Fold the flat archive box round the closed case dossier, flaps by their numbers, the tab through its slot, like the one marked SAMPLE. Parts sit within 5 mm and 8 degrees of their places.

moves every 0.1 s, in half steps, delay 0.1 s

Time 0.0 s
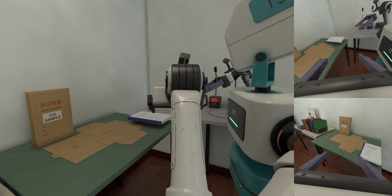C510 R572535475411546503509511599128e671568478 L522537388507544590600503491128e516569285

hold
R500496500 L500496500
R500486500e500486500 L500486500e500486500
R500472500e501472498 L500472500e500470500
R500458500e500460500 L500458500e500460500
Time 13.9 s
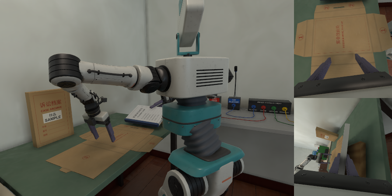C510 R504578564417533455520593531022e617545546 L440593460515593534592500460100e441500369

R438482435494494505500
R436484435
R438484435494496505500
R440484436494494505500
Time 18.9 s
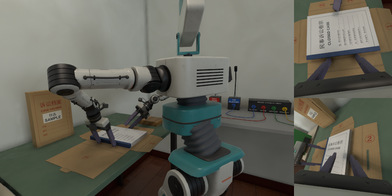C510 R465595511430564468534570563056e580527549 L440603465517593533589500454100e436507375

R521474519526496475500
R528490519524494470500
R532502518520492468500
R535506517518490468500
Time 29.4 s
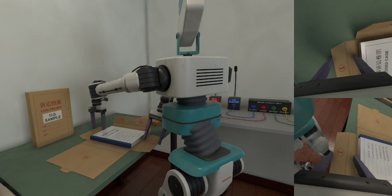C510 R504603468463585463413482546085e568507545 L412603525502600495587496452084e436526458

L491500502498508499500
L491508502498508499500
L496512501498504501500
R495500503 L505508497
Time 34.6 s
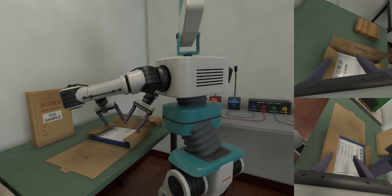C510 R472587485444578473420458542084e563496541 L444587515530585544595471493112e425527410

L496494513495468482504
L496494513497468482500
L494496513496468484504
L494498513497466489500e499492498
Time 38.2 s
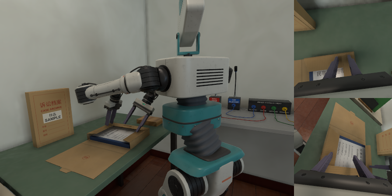C510 R473587485445579473420458542084e563496540 L432591520469594515546501589038e428527438

hold
hold
R500490500
R499478502498502499493
R504476507489510495500e513482504
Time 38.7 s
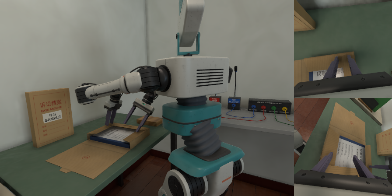C510 R473586485445579473420458542084e563495540 L432591520470594515547500589038e428528438

R507478512479518492487e520490510
R508480515476522491500
R508480515476524491481
R508488515474524488500
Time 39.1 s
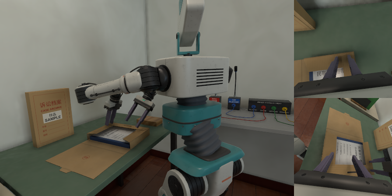C510 R474581487445578469424469557071e567493543 L432591520470594516547500589038e428527438

R508496515474522488493
R507500517476522489500
R507500517476524491494
R507500517474524490500
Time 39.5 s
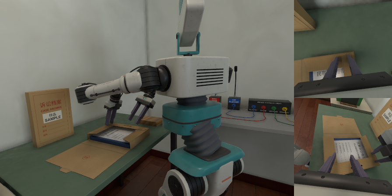C510 R476580491446576464433487574058e573497547 L432591520470594516547500589038e428527438

R510500516474524488493
R509500517476524489500
R507500517476522491494
R506500516476522491500
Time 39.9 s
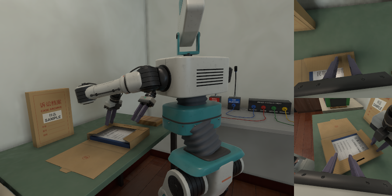C510 R478579494445574460448508585045e579502550 L432591520470594516547500588038e428527438

R507500517476524489494
R507500517474524488500
R507500517474524488495
R507504517476524489500
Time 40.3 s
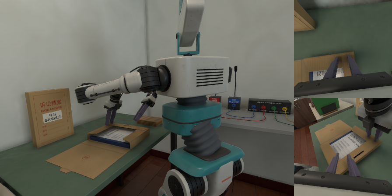C510 R480579498444570456466528590033e584506552 L432591520470594516547500588038e428527438

R507508517476522491500
R507512517476522491500
R507514517476524489500
R507516517474524488500
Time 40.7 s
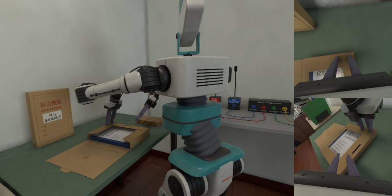C510 R482581502441566453485547587028e589511553 L432591520470594516547500589038e428527438

R507516519474524490500
R507516519476524489500
R507516517476522489500
R507516517476522489500
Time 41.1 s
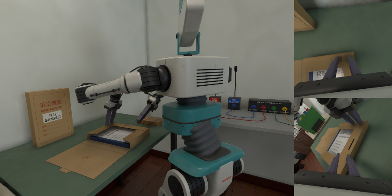C510 R483584506438562452505564577028e593515554 L432591520470594515547500589038e428527438

R507516519476524491500
R507516519476524489500
R506516516476522489500
R495526494485514493500
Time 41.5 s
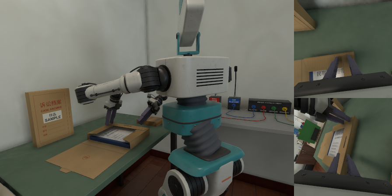C510 R485587510434559452523576561028e598519554 L432591520470594516547500589038e428527438

R487536475
R488532478
R495522490
R499516498
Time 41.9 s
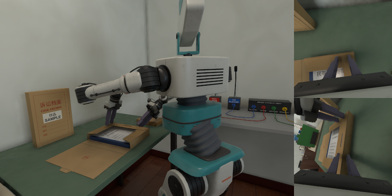C510 R483594507433557453529579554028e595524553 L432591520470594516547500589038e428527438

R499514498 L499502498
R499514498 L497486491
L494472477498500499540
L486474448499500498540
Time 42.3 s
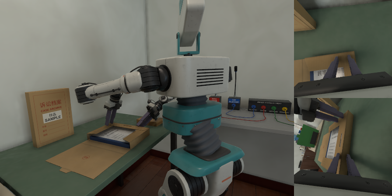C510 R483595507433556452528579554029e596526553 L431590519469594515547501589038e427527438

L479488416498500493540
L477498401496500493540
L478502399496500493540
L478504398496500493540
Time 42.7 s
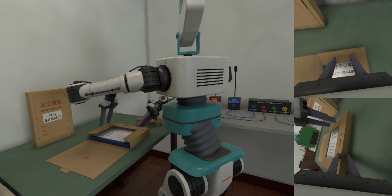C510 R483595507432556452528580554029e596526553 L428587503473595514547501588067e424524422

L477504397497500491500
L478506398497500491500
L480508398496500493500
L482510399496500493500
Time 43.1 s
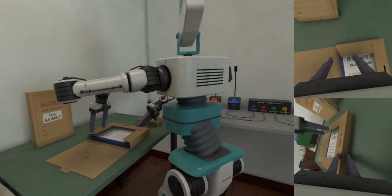C510 R483595506432556452528580554029e596526553 L423587480478597512547500588096e426518398

L483514397496500493500
L485516397496500493500
L487516398496500493500
L487516398496500493500e552464430
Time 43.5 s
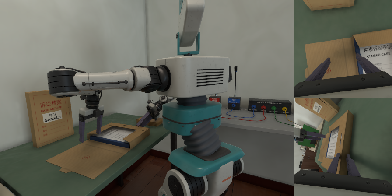C510 R483595506432556452528580554029e596526553 L420590457483598510547499588107e435509377

L487518398498500493500
L487518398498500493500
L485516397496500493500
L485516397496500493500
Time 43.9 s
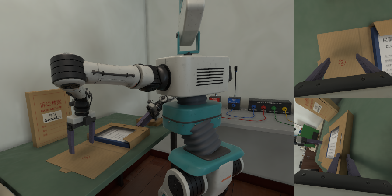C510 R483595506432556452528580554029e596526553 L417594434489599508547498588107e447500362

L487516404496500493500
L492510441
hold
hold
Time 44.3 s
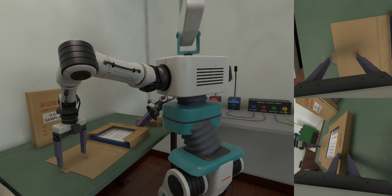C510 R483595506432556452528580554029e596526553 L415596415493600506547497588107e456494356

L499500502
hold
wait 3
L498502501
hold
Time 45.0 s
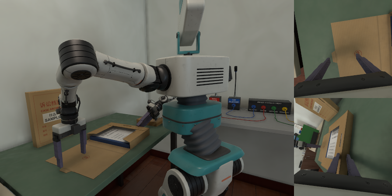C510 R483595506432556452528580554029e596526553 L415596415493600506547498588107e456494356

hold
L498502499
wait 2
R501514502 L498526499497500491500
R505514506 L498548499492498485500e458528529
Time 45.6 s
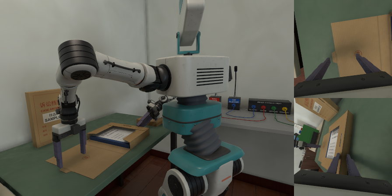C510 R483595506432556452528580554029e596526553 L415596415493600506547498588107e456494356

L498546501491500489500
L500528500492500498490
R505514506 L502514501
L501516502
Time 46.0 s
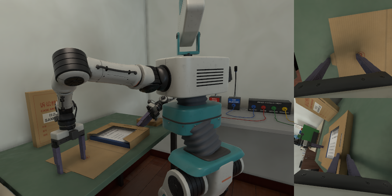C510 R483595507432556452528580553029e596527553 L414604415500600501546499589107e449498361

hold
hold
L502516501498500501494
L502514501495500503500
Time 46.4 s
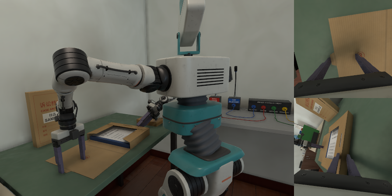C510 R483595507432556452528580553030e596527553 L414604415500600501546499589101e449498361

L503514503491500503500
L503510503486500504500
L503510503486500506500
L503508503486502506510
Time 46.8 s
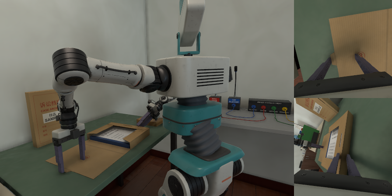C510 R483595507432556452528580553030e596527553 L414603415498600497546503589098e449499361

L501504502491502503500
L499502502496504501500
L502506509505508497500
L500512506510508495500
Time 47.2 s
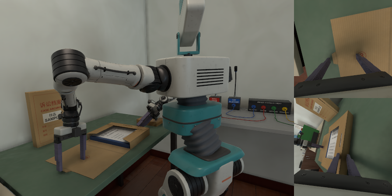C510 R483595507432556452528580553029e597527553 L414602414495600491547510588107e447499362

L501518504511506493500
L501522504508506494489
L503520505505504497500
L505518506501502502500
